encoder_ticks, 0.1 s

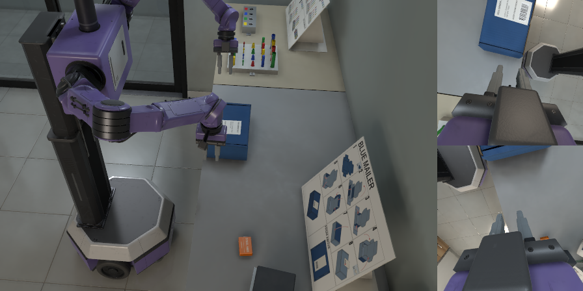R joints 125 51 44 111 -53 -79 -18, 472 -245 136, 0 0 -100, 100 -3 0, 30. L joints 146 -4 -9 108 -147 63 33, 490 180 179, 2 -50 -86, -100 -3 -1, 32. Torso joints 756. Base. Camera 552 -1224 1175, -4 70 -71, 100 7 2
3469,2633,2552,3314,1449,1145,1847,30,3713,1999,1949,3273,380,2764,2426,32,756,0,0,2048

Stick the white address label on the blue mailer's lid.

done
